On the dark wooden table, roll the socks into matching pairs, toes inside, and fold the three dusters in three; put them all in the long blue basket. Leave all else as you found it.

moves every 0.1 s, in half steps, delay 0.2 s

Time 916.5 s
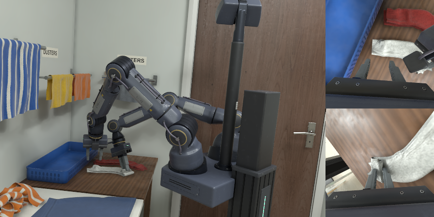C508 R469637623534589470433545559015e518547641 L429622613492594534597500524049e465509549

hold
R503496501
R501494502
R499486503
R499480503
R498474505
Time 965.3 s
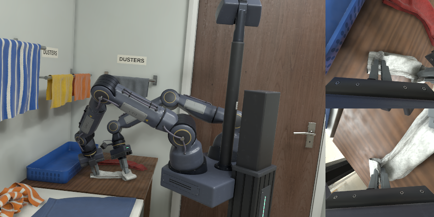C508 R470636609535589470433546558005e517544636 L434639608519590540592470525006e453528540

hold
hold
R500498500500500500513
R498496501501500502500
R497496503504500505500
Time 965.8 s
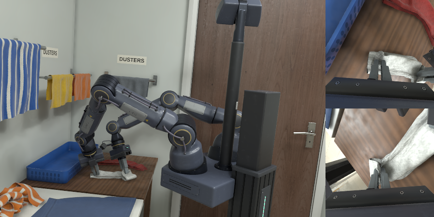C508 R470636609536588469433547558005e517546636 L434639608519590540592470525006e453528540

R495496509506500508500
R489498511509500511500
R487498514513500514500
R486500513517500519500
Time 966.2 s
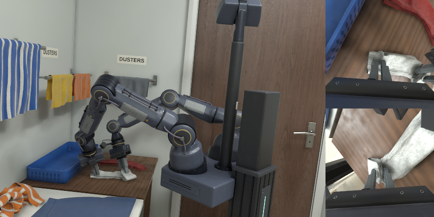C508 R468635610532590472432543559018e517544635 L434639608519590540592470525006e453528540

R486502513519500524500
R488502512522500526500
R487502514522500526500
R485500515522500526500
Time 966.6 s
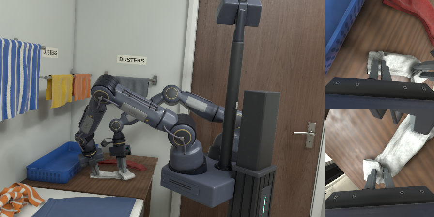C508 R465636613517597485426522564018e519535632 L434639608519590540592470525006e453528540

R485498515519500524500
R487490514514500518500
R489484511508500509500
R494482507
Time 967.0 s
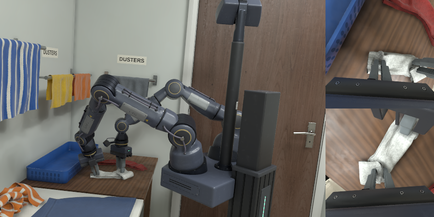C508 R461636616501600498424502566018e522528627 L434639608519590540592470525006e453528540

R499486503
R501490502
hold
hold
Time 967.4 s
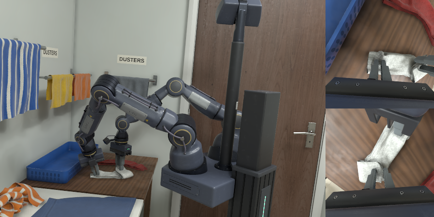C508 R460633617500600500424500566018e522527627 L434639608519590540592470525006e453528540

hold
R502502499501500502482
R502504499
hold
R501500502
hold
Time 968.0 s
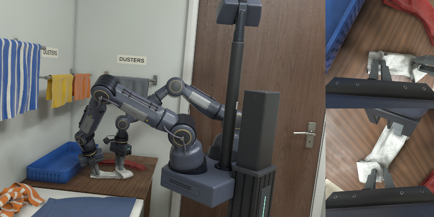C508 R460634617499600500424499566017e522527627 L434639608519590540592470525006e453528540

hold
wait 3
R504494500
R508490499500498500500 L502502499500498500500
R512482497500496500500
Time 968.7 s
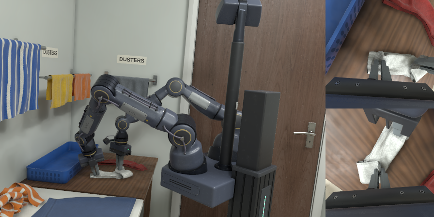C508 R460634617499600500425499566004e522527627 L434639608519590540592470525006e453528540

R516474496 L500504500500496500500
R516468496499496498500 L500504500499496498500
R517466495499494498500 L500504500499496498500
R520470496499494498500 L500504500500496500500
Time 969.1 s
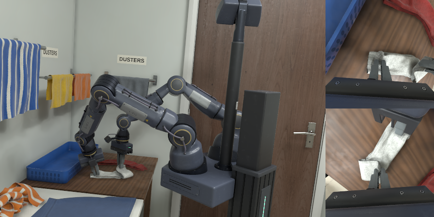C508 R462630616499600500423499564004e525523627 L434639608518590541591469526006e453528540

R524474496500494500500 L498504501500494500500
R529480496502494499500 L497504503500492500500
R533486495500492500500 L498504505498492501500
R534488494500492500500e517474495 L498504505498490501500
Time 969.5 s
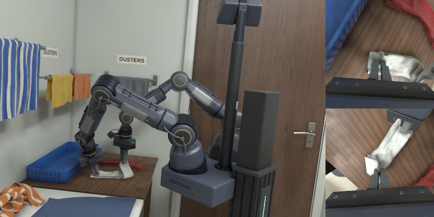C508 R465625615500600500421500561004e527519628 L434639608518589541590469529006e453528540

R537492495500492500500 L497504508501490502500
R535498496500492500500 L497504508501490502500
R536504498499492498500 L499504507500492500500
R532510499500492500500 L499504509500492500500
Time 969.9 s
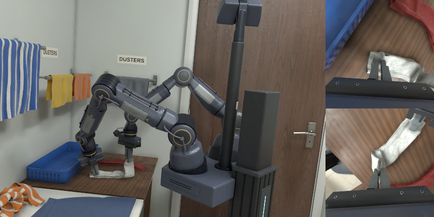C508 R473622614500600500417500556004e531512627 L433639609515590542588469535006e453527541

R532516499500492500500 L499504509500492500500
R532520499500492500500 L499504507500492500500
R530518500500492500500 L499504507500492500500
R530520500500492500500 L499504507501492502500
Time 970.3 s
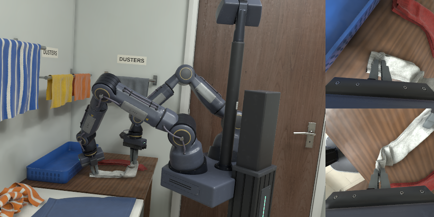C508 R478625614500600500415500552004e533511628 L432639611513590542586469540006e453527543

R530522500500494500500 L499504507501492502500
R529524501500494500500 L501504506500494500500
R526524500500494500500 L501504506500494500500
R526524500500494500500 L501504506500494500500
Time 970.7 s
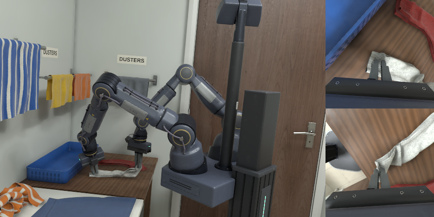C508 R484629614500600500412500548004e533510628 L431639612510590543584469544006e453526544

R524522501500496500500 L500504504502494499500
R520516500500496500500 L500504504
R513510501 L502504504500498500500
hold
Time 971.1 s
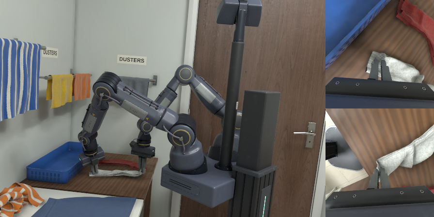C508 R489634614500600500411500545004e532511628 L431639612509590543582469548006e453526544

hold
hold
R502498499499498498500
R502500499497496493500
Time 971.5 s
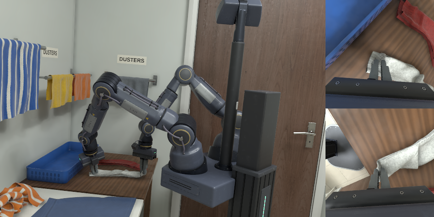C508 R490635614500600500410500544004e532512628 L431639613508590543582469548006e454526545

R500502500494496485500
R500502500491494480500
R501502502490492476500
R503502501489492474500
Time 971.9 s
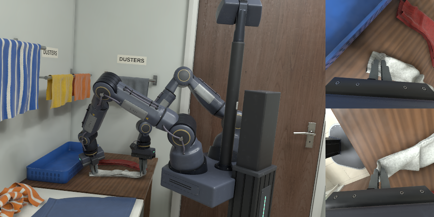C508 R490636614509600497409510541004e530515632 L431639613508590543582469548006e454526545

R500502500488492472500
R500502500488492472500
R500502500488492472500
R500502500489492474500
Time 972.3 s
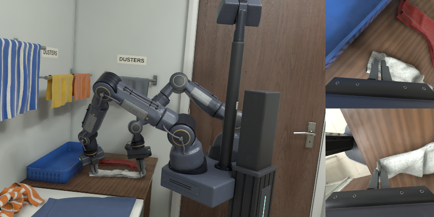C508 R490636614528595490411530534004e525524637 L431639613508590543582469548006e454526545

R500502500490492472500
R500502500492494471500
R500502500492494471500
R501502502491494473500
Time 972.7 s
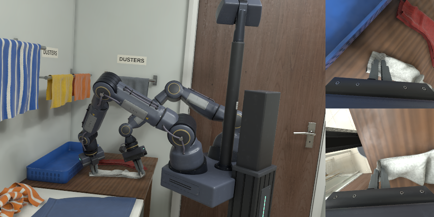C508 R489637614547587485417549527004e520536638 L431639613508590543582469548006e454526545

R501502502491494473500
R501502502492494475500
R500502500494496481500
R500500500497498488500
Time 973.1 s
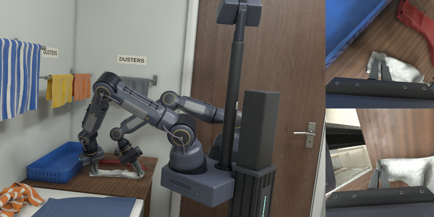C508 R489637614563576482427565520004e516549636 L431639613508590543582469548006e454526545

hold
hold
hold
hold
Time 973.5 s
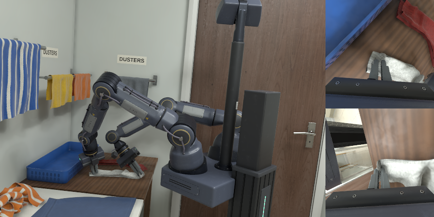C508 R488637614567572482430569518004e515554635 L431639613508590543582469548006e454526545

hold
R502500499
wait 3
R503498501500500500514
R503494501
R499488503502500504500
R495486504502500510500
R491488504504500516500
R491492504504500520500
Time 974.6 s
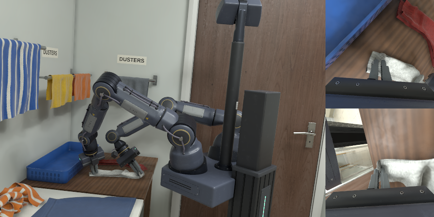C508 R488636614566573482429568519016e516551635 L431639613508590543582469548006e454526545

R492496501506500524500
R494498502507500525500
R494500502507500527500
R493502503508500529500
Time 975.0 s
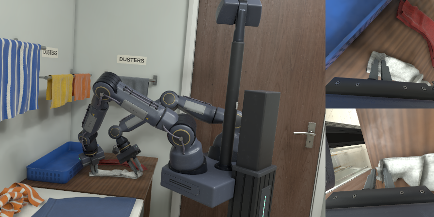C508 R486635615556581485422558521018e517544636 L431639613508590543582469548006e454526545

R494502502508500529500
R494502502507500527500
R494502502505500528500
R494504502506500530500
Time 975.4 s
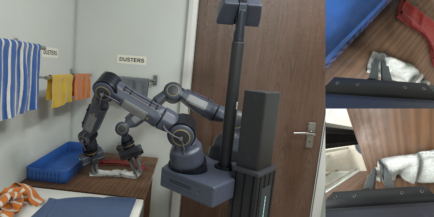C508 R484636615537592490411538524018e522531637 L431639613508590543582469548006e454526545

R496504502508500529500
R496504502507500527500
R498504501507500527500
R499506503507500527500
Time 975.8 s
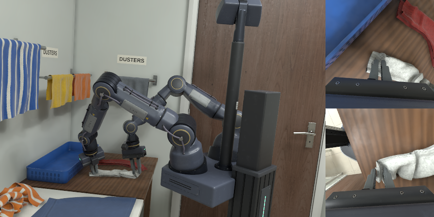C508 R483637616518598495405519525018e526523636 L431639613508590543582469548006e454526545

R500506500507500525500
R500506500504500520500
R500502500502500510500
R503502501502500504500
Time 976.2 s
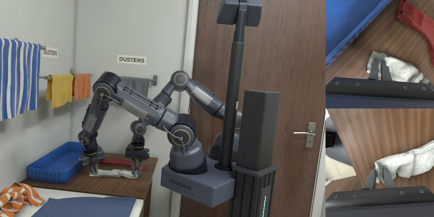C508 R482638616500600500403500526018e528517632 L431639613508590543582469548006e453526545

hold
hold
hold
R502498499500500500482
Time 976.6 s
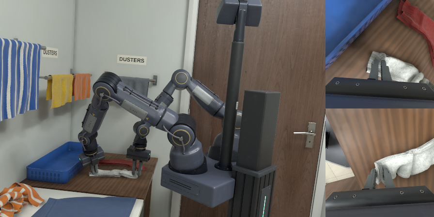C508 R482639616497600501403497526018e528517631 L431639613508590543582469548006e454526545

hold
hold
hold
hold
hold
